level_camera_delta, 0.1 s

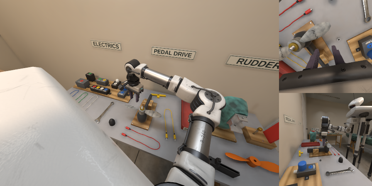R -33 457 486, 1 100 0, -79 0 61, 38. Base. Camera 603, 0 64 77, 100 0 0

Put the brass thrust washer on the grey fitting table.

R522473467499502500500 B500500500
